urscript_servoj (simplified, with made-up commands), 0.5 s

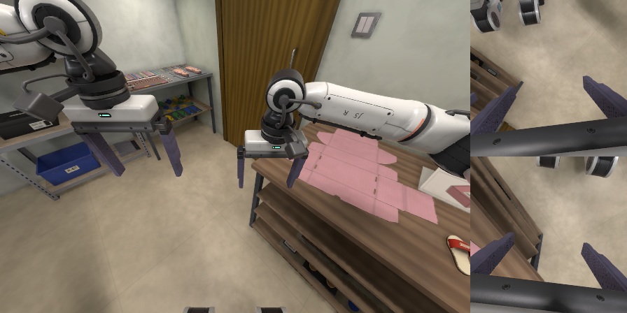R joints 90 28 -81 102 -89 99 -105, 431 -87 813, 0 0 -100, 0 100 0, 128. L joints 115 48 -94 112 -69 98 -116, 398 201 905, 1 0 -100, 0 100 0, 128. Torso joints 199. Base. Head 0 43. Camera 152 0 1174, 73 0 -68, 0 -100 0
right: servoj([1.5645, 0.4820, -1.4130, 1.7844, -1.5453, 1.7230, -1.8380])
right: rq_move(0)
left: servoj([2.0035, 0.8450, -1.6334, 1.9461, -1.2090, 1.7034, -2.0288])
left: rq_move(0)
set_torso([0.199])
set_base([0.000, 0.000, 0.0000])
set_head([0.0007, 0.7485])

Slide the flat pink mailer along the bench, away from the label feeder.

right: servoj([1.5653, 0.4832, -1.4118, 1.7875, -1.5436, 1.7240, -1.8355])
left: servoj([2.0056, 0.8460, -1.6324, 1.9487, -1.2067, 1.7048, -2.0265])
set_base([0.117, 0.000, 0.0008])
set_head([0.0010, 0.7497])
